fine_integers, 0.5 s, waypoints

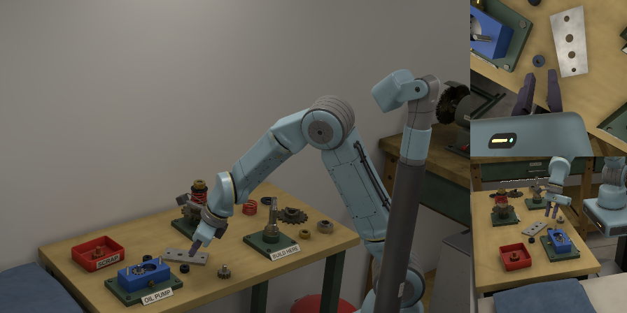R 490 267 70, 32 29 -90, 67 -75 -1, 22. Base. Camera -824 1228 1029, 71 -58 -40, -61 -79 6
49038,26719,7007,-27253,-10359,-6118,2167,0,0,0

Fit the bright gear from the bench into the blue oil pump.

42985,20933,5972,-27837,-9416,-6242,2167,-5,-1,1
